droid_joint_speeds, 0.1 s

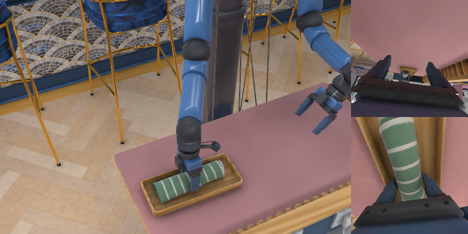R joints 27 26 60 2 -82 60, 548 -451 30, 7 0 -100, 100 3 7, 67. L joints -7 12 83 39 -88 -81, 513 23 91, 2 -64 -77, 100 3 0, 94. Torso joints 816. Base. Camera 1365 -815 1201, -67 26 -70, 37 93 -1

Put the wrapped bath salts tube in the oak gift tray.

[0.01, -0.11, 0.65, 0.00, -0.54, 0.01, 0.28, 0.00, -0.01, 0.01, 0.00, 0.00, 0.00, 0.00, 0.000, 0.000, 0.000, 0.00]
